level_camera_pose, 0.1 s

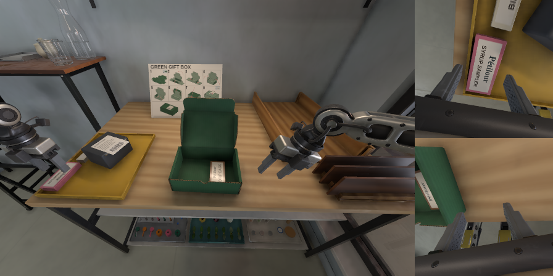R 201 361 264, -35 94 2, 94 35 -6, 60. L -528 386 299, 0 100 0, 100 0 -7, 66. Base. Head 0 40. Camera 448, 0 64 76, 100 0 0
R550590316465594502594535494060 L368596325500600500600500493066 B500500500 E500500

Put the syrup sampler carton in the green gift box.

L368603325500600500600500492074 E501500
